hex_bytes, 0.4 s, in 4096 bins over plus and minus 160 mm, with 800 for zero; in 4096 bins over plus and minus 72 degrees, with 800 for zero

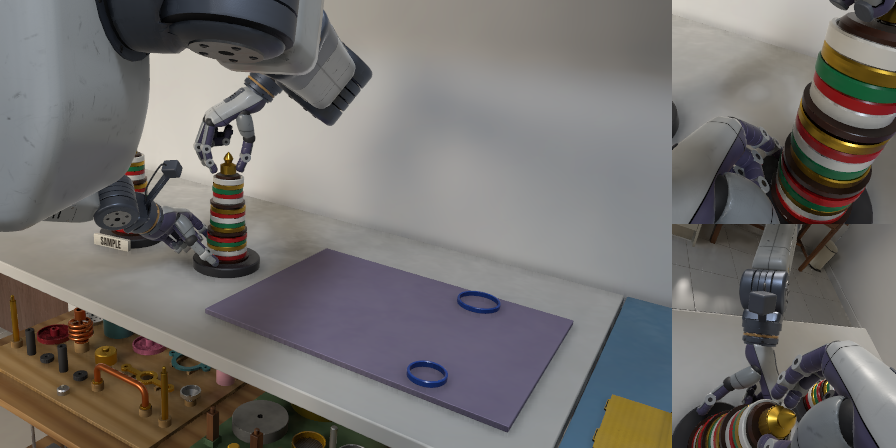R -176 274 1099, 0 100 0, -96 0 -29, 32, tips 16 23 124, 24 70 125, 6 69 125, -10 40 65, -22 39 59. L -200 441 1095, 70 70 10, 13 2 -99, 53, tips 21 -1 125, 18 -93 126, 6 -44 73, -10 -40 65, -21 -40 59. Base. Camera 468, 2 32 95, 100 -7 0

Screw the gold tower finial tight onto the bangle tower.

8008008008037FA762AE87EF7FF80480080080080080080080080080080080080080080080080080080074F800800800800800800800800800800800800800800800800800800
